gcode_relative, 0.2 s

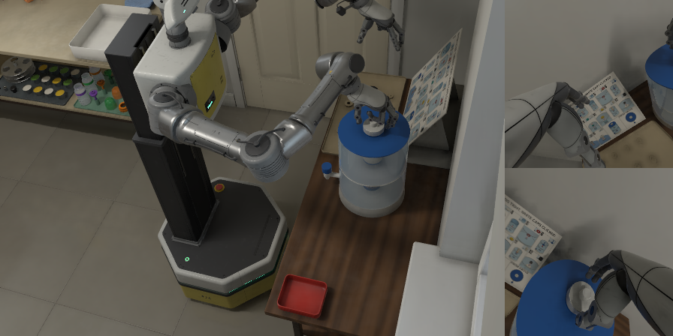R 657 -43 1100, 2 0 -100, 100 0 2, 68, tips 12 9 134, 25 93 135, 7 93 135, -11 44 72. L 613 249 1145, 0 0 -100, -100 0 0, 104, tips 9 10 133, 26 -112 135, 6 -113 135, -11 -43 71. Base. Camera 866 -1249 2382, -30 57 -76, 94 32 -13

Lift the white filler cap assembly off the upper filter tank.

T1 G91 G1 X-0.3 Y-0.3 Z-13.7 A0.0 B0.0 C0.0 S67.9
